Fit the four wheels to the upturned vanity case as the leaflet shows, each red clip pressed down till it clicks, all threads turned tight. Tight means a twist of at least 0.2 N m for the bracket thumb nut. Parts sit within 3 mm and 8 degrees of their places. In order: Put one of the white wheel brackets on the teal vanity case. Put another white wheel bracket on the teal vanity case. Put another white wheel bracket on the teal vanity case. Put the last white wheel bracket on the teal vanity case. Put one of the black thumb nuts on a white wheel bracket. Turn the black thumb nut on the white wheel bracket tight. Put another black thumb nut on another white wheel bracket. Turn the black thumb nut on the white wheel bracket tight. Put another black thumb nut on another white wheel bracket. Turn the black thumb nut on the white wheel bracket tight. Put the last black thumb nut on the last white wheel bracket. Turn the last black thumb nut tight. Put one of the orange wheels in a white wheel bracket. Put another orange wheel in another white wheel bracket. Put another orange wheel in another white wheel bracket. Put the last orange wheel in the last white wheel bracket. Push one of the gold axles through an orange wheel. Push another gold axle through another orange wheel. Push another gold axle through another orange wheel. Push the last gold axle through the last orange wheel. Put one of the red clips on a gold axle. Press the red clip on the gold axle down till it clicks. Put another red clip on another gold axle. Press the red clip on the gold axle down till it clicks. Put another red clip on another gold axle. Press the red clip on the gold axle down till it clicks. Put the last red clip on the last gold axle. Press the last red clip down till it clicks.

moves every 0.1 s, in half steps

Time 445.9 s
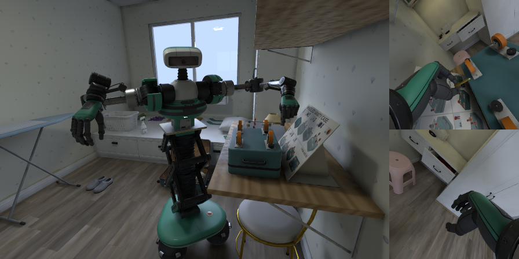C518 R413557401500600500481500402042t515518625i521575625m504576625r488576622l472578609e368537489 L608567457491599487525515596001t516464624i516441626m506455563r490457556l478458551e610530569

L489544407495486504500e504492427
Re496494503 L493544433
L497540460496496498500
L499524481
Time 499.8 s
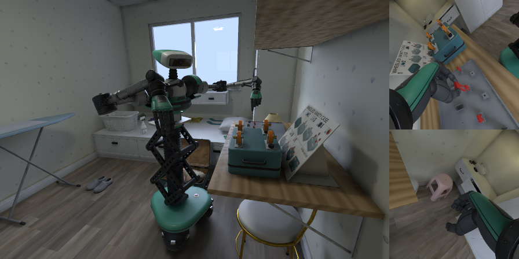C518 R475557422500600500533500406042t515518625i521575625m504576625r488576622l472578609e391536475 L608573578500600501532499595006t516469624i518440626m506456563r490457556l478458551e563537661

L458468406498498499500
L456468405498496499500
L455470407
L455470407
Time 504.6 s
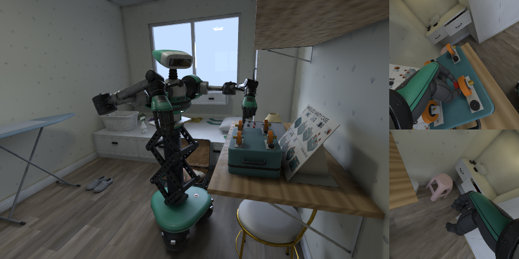C518 R475557422500600500533500406042t515518625i521575625m504576625r488576622l472578609e391537475 L569572494491600502522501598006t517469624i516440626m506456563r490457556l478458551e569537599

L499510502498500492500t502467485i506533482e504494509
L499512502t503467485i506534482
L499512502499500497500t504466484i506535481
L502518501r500500499
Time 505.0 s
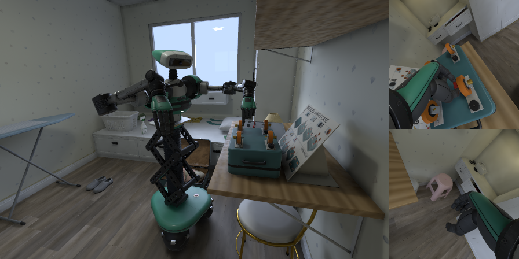C518 R475556422500600500533500406042t515518625i521575625m504576625r488576622l472578609e391537475 L569573495495600500522501598005t516468624i516440625m506456563r490457556l478458551e570536601

L502522501
L502526501
L502528501
L502530501
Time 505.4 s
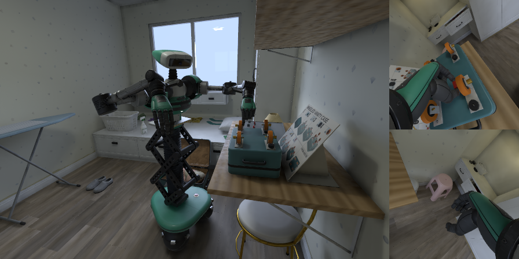C518 R475557422500600500533500406042t515518625i521575625m504576625r488576622l472578609e391537475 L569575495495600500522501598005t515468623i516441625m506456563r490457556l478458551e570537601

L501516498
Lt505478489i506526485m500499500
L493502505t506482492i505525486
L494502506
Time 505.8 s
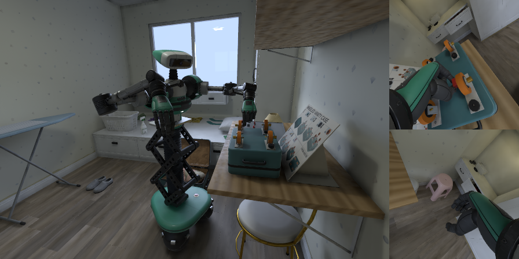C518 R475557422500600500533500406042t515518625i521575625m504576625r488576622l472578609e391537475 L570577494495600500522501598000t511454619i517449623m506455563r490457556l478458551e570538601

L495496504t508480490i506528484
L495490504t508479490i506529483
L494486503
L494484503t508480490i506528484
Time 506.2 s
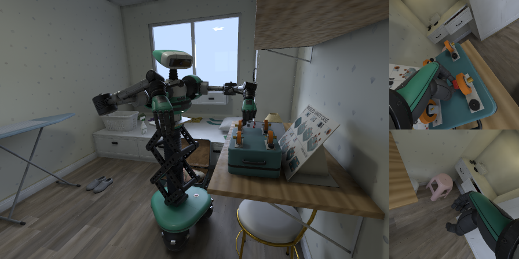C518 R475557422500600500533500406042t515518625i521575625m504576625r488576622l472578609e391537475 L570576494495600500522501598000t510454619i517450623m506455563r490457556l478458551e570537601

L494486503
L495492502t509478489i506528483
Lt505505505i499498502m500502511r500503510l501503509
hold
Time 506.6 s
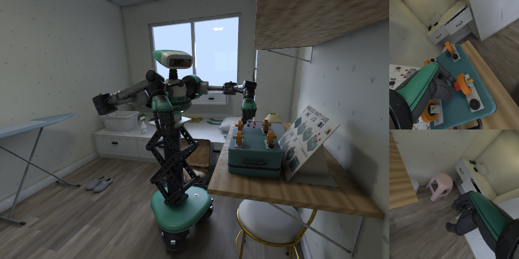C518 R475557422500600500533500406042t515518625i521575625m504576625r488576622l472578609e391537475 L570574495495600500522501598000t509456621i517451624m506456566r490458558l478459553e570537601

Lt506501503
L499498502t506491497i502510496m500500502r500500502l500500501
Lt507478490i505524488m500500497r500499498l500500498
Lt508467482i507534479r500500497l501500497
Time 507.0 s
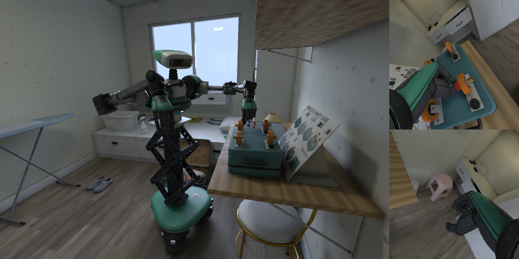C518 R475557422500600500533500406042t515518625i521575625m504576625r488576622l472578609e391537475 L570574495495600500522501598000t511457623i517450625m506457573r490460565l478461559e570537601

Lm500500497r500500497
Lm500500497r500500497l501499497
Lt510480488i504517488m500500497r500500497
Lt509483490i503513491m500500497r500500497l500500498
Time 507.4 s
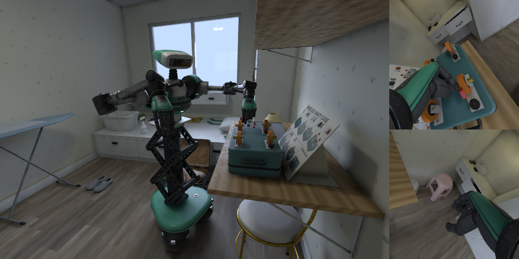C518 R475557422500600500533500406042t515518625i521575625m504576625r488576622l472578609e391537475 L570574495495600500522501598000t509446618i520466617m506456570r490460561l479460556e570537601

L498500499t507490497i502506496m500500497r500499497l500500498
Lt506496501i501501499m500500498r500500498
Lt506500503i501496500
Lt505512505i499483503m500501503r500500502l500500502
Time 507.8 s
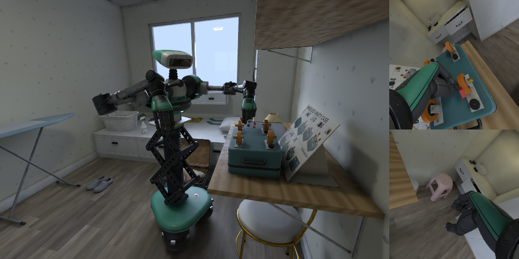C518 R475557422500600500533500406042t515518625i521575625m504576625r488576622l472578609e391537475 L570574495495600500522501598000t508449621i520463619m506455568r490460558l479460553e570537601

Lt505524506i500471504r500500506l500501505
Lt503527506i499469506r500500506
Li499475505m500501504l500500504
Lt501509500i498487502r500500502
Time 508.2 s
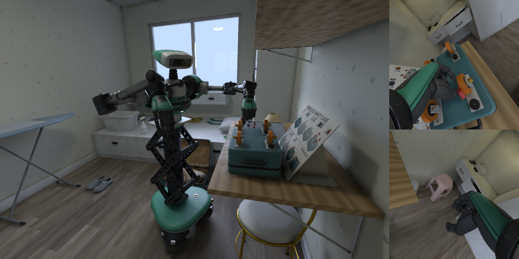C518 R475557422500600500533500406042t515518625i521575625m504576625r488576622l472578609e391537475 L570574495495600500522501598010t512471627i519436623m506456571r490460564l479461558e570537601

Lt501503499i498497501r500500502
Lt501501499i497500501m500500501
Lt501500499
Lt501500499
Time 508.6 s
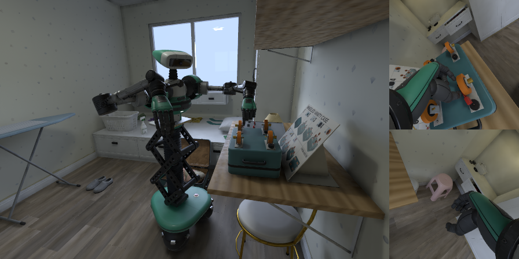C518 R475557422500600500533500406042t515518625i521575625m504576625r488576622l472578609e391537475 L570574495495600500522501598017t513476626i516430624m506457574r490460566l478461559e570537601

L500492500i500501501
L500482500i500501501
L500474500t501500499i499501501
L499468502
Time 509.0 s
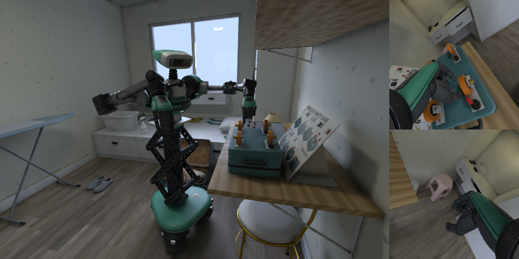C518 R475557422500600500533500406042t515518625i521575625m504576625r488576622l472578609e391537475 L570571495495600500522501598017t514475625i516431625m506457574r490460566l478461560e570536601

L499476502
L500488500
L500498500
hold
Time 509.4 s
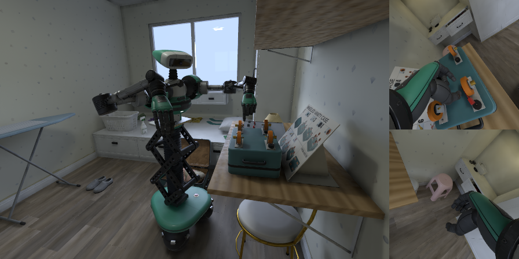C518 R475557422500600500533500406042t515518625i521575625m504576625r488576622l472578609e391537475 L570568495495600500522501598017t515475624i515431625m506457574r490460566l478461560e570534600

hold
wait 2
L500486500
L500474500500498500500
L500474504495492504500
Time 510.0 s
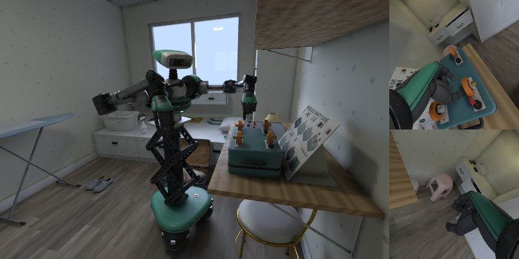C518 R475557422500600500533500406042t515518625i521575625m504576625r488576622l472578609e391537475 L570565495495600500521501598017t515475624i515431625m506457574r490460566l478461560e570533600

L501484510492486510500
L503492515490478515500
L503498515486472517500
L503502515485472519500e511512551
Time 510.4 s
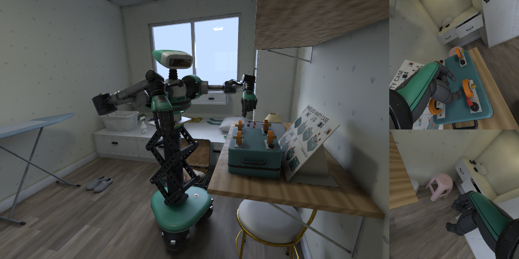C518 R475557422500600500533500406042t515518625i521575625m504576625r488576622l472578609e391537475 L570563497486599491506510599017t515475624i515431625m506457574r490460566l478461560e572535608

L501504514485472519500t500498500i500503500
L501506514487470520500t500496499i500504499
L501508514487470520500t501485496i502515496m500500498r500500498l501500498
L501506514486472517500t500498500i500502500m500500501r499500500l501500500
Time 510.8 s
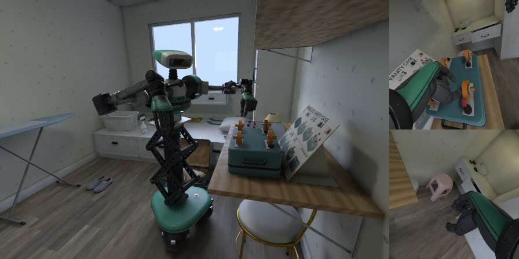C518 R475557422500600500533500406042t515518625i521575625m504576625r488576622l472578609e391537475 L570564499476595478485519597012t515472624i515434625m506457574r490460566l478461559e573538619

L501506514486472517500t501492498i501509498m500500499r500500499l500500499
L502506513485470519500t500506502i499495502m500500501r500500501l500500501
L500508512485470519500t501495499i501506499m500500499r500500499l500501500
L500508513485470519500t500505502i499494502m500500501r500500501l500500501
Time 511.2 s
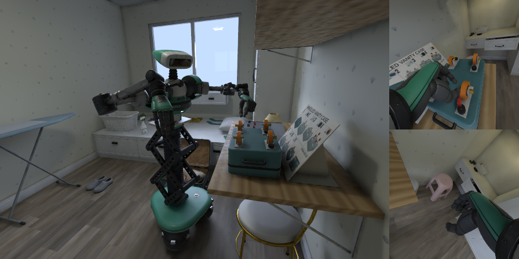C518 R475557422500600500533500406042t515518625i521575625m504576625r488576622l472578609e391537475 L570565501470586459458526587004t516467623i516440624m506457573r490460566l479461559e573541628

L500508513485470519500
L502508513485470519500t499505501i499494501
L500508512485472519500
L500508513487472520500
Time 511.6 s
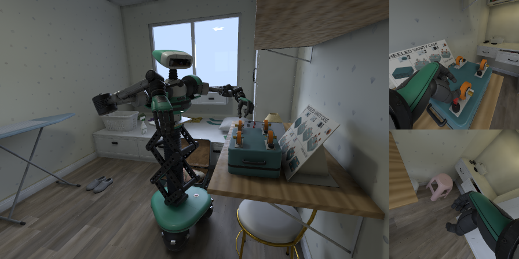C518 R475557422500600500533500406042t515518625i521575625m504576625r488576622l472578609e391537475 L569567504468576443437528573010t515471624i515436625m506457574r490460566l479461560e571546635

L500508513487470520500
L500510512485470519500
L500510512485470519500
L500508513485470519500
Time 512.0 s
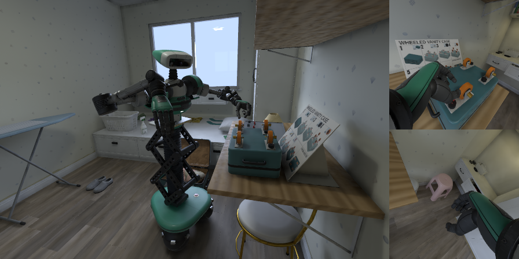C518 R475557422500600500533500406042t515518625i521575625m504576625r488576622l472578609e391537475 L569568506472565429419524554010t515471624i515435625m506457574r490460566l479461560e569554639

L498508512485470519500
L499508511485470519500
L499510511485470519500
L497510510483470518500e482538499
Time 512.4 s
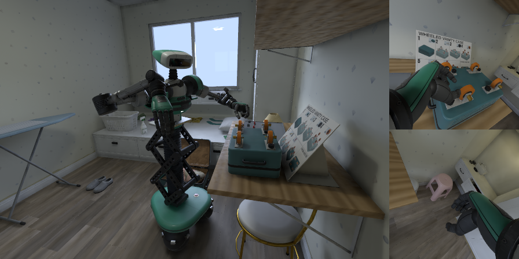C518 R475557422500600500533500406042t515518625i521575625m504576625r488576622l472578609e391537475 L569570508480553417407516532010t515471624i515435625m506457574r490460566l479461560e564564640

L497510510483470518500
L496510511485472519500
L496510511488474518500
L497510510490478515500
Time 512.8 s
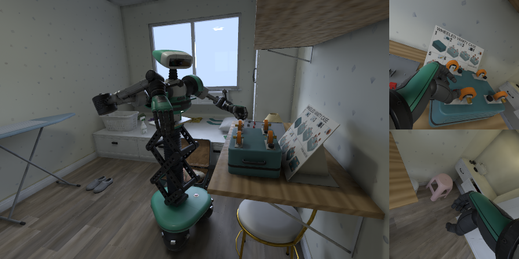C518 R475557422500600500533500406042t515518625i521575625m504576625r488576622l472578609e391537475 L569571510492541409401504510010t515471624i515435625m506457574r490460566l479461560e560571639

L499510511492484510500
L499506506495492504500
hold
hold
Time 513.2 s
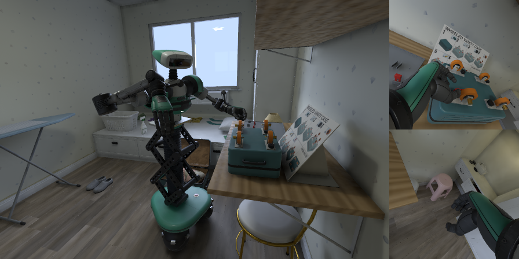C518 R475557422500600500533500406042t515518625i521575625m504576625r488576622l472578609e391537475 L569573511497538407400500503010t515471624i515435625m506457574r490460566l479461560e558575639

hold
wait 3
L499506497499502502500
L497514494
L497522489
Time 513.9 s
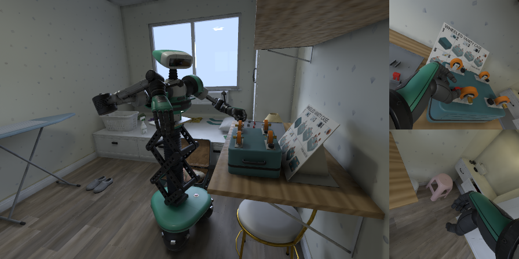C518 R475557422500600500533500406042t515518625i521575625m504576625r488576622l472578609e391537475 L568574510496537407400499504010t515471624i515435625m506457574r490460566l479461560e558575639

L500524488
L499524490
L498520492
L500510496
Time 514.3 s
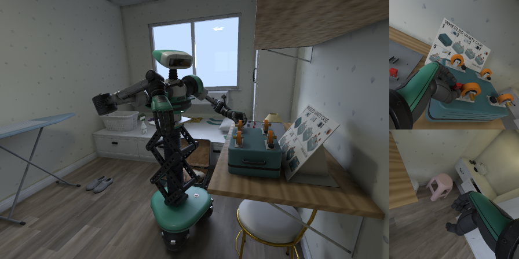C518 R475557422500600500533500406042t515518625i521575625m504576625r488576622l472578609e391537475 L568579508496537407400499504010t515471624i515435625m506457574r490460566l479461560e556578637

L501502498
hold
Lt500498500i500502500
Lt500495500i500505500
hold
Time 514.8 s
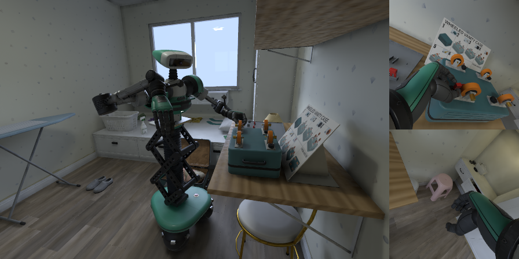C518 R475557422500600500533500406042t515518625i521575625m504576625r488576622l472578609e391537475 L568580508496537407400499504006t515468624i515438626m506457574r490460566l479461560e556578637

Lt500496500i500505500
Lt500497500i501505500
Lt500497500i501505500
Lt500496500i501506500
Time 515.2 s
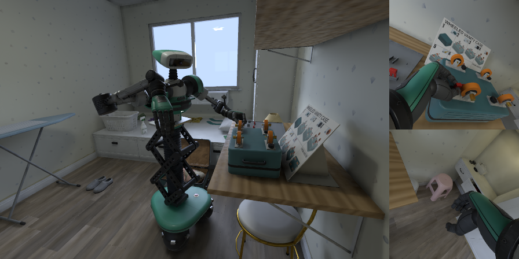C518 R475557422500600500533500406042t515518625i521575625m504576625r488576622l472578609e391537475 L568579508496537407400499504001t515466624i516443626m506457574r490460566l479461560e556578637

Lt501495499i501506498m500500499r500500499l500500499
Lt501489496i502512495m500500497r500500497l500500497
Lt502483493i503516492l501500497
Lm500500497r500500497
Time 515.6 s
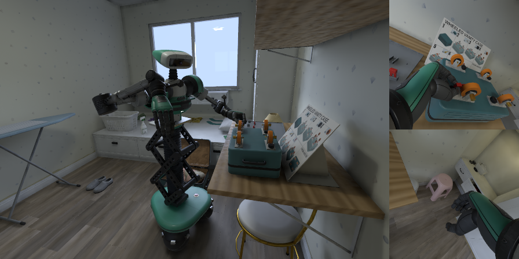C518 R475557422500600500533500406042t515518625i521575625m504576625r488576622l472578609e391537475 L568580508496537407400499504000t515464624i517444625m506457572r490460564l479461557e556578637

Lt501483494i502517493m500500497r500500497l501499498
Lm500500497r500500497l501500498
Lm500500497r500500497l500500498
Lt502484494m500500497r500500497l500500498
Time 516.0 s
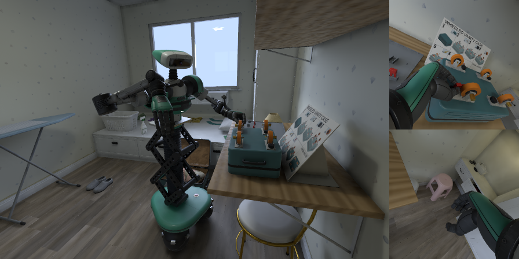C518 R475557422500600500533500406042t515518625i521575625m504576625r488576622l472578609e391537475 L568579508496537407400499504000t515464624i516444625m507456567r490460560l479460554e556578637

hold
Lm500500497r500499497l500499498
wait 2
Lm500499498r499499499l500499499
L500500500502502501500
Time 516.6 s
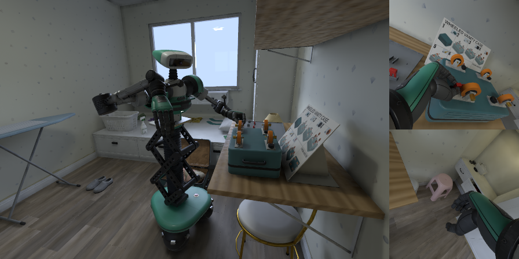C518 R475557422500600500533500406042t515518625i521575625m504576625r488576622l472578609e391537475 L568580508496537407400499504000t515464624i516444625m507456564r490459557l478459552e556578637

L503496499505508503500e514480503
L506492497508514502500r500498499
L509492496511518501500
L507492495512518502500
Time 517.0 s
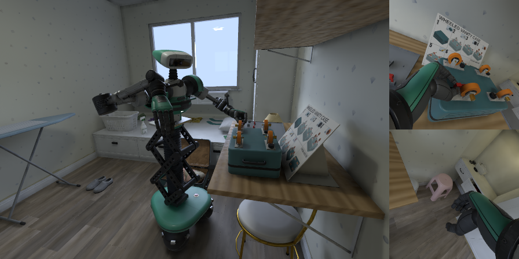C518 R475557422500600500533500406042t515518625i521575625m504576625r488576622l472578609e391537475 L569579507488542410401497513000t515464624i516444625m507455563r490457556l478458551e560573638

L506492497511518501500
L507492495511518501500
L506486494519512499500
L501482494528508495500
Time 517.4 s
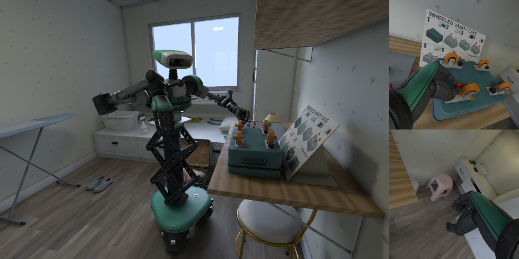C518 R475557422500600500533500406042t515518625i521575625m504576625r488576622l472578609e391537475 L570577506477553419403495524000t515464624i516444625m507455563r490457556l478458551e564566637

L498482492533504490500e526460460
L498480492535502490500
L496480491534502491500
L496482491534502491500
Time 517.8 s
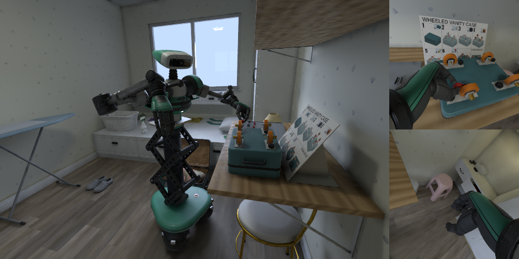C518 R475557422500600500533500406042t515518625i521575625m504576625r488576622l472578609e391537475 L570574505481574435403496525000t515464624i516444625m507455563r490457556l478458551e569559627

L496482491533500490500
L497482489533500490500
L495484488534502491500
L496486486534502491500
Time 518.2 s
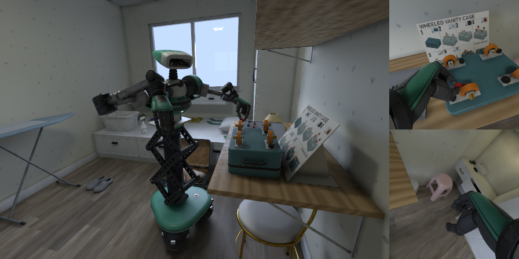C518 R475557422500600500533500406042t515518625i521575625m504576625r488576622l472578609e391537475 L570571504486589456403497525000t515464624i516444625m507455563r490457556l478458551e570552614

L494486485533502490500
L494488485533502490500
L494488485533500490500e489458437
L492490485534500491500
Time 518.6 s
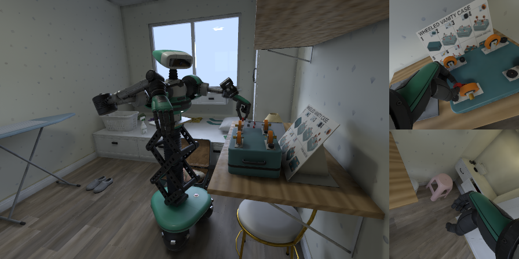C518 R475556422500600500533500406042t515518625i521575625m504576625r488576622l472578609e391537475 L569569501493598480403498524000t515464624i516444625m507455563r490457556l478458551e569544601

L492490482534502491500
L492492482533502490500
L492494482532502492500e473460442
L492494482532502492500t503484494e470448443
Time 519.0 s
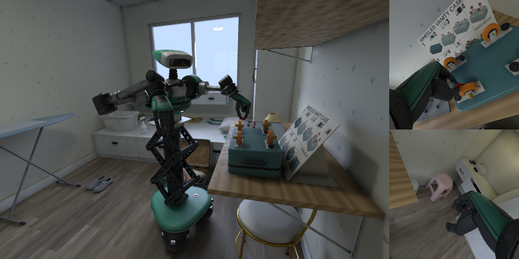C518 R475557422500600500533500406042t515518625i521575625m504576625r488576622l472578609e391537475 L569567499500600505403498525000t515464624i516444625m507455563r490457556l478458551e564536587

L492496482533502490500e462446440
L491498479534502491500e453452440
L491498479533500493500e445458438
L492504482532500492500e442476439
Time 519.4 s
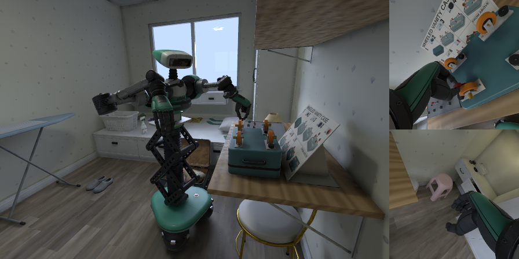C518 R475557422500600500533500406042t515518625i521575625m504576625r488576622l472578609e391536475 L568567495506595530403499524000t516464624i516444625m507455563r490457556l478458551e554525574

L493504480533502490500
L492504482532502492500
L492504489519500494500
L496502495506500497500
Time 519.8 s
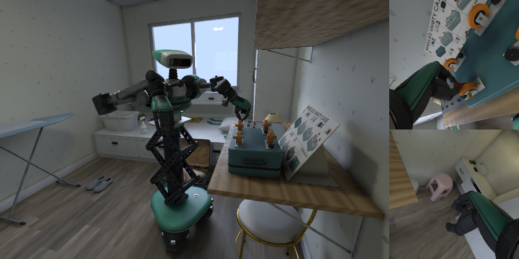C518 R475557422500600500533500406042t515518625i521575625m504576625r488576622l472578609e391536475 L567566493511588547403500524000t516464624i516444625m507455563r490457556l478458551e541524563

hold
hold
hold
hold
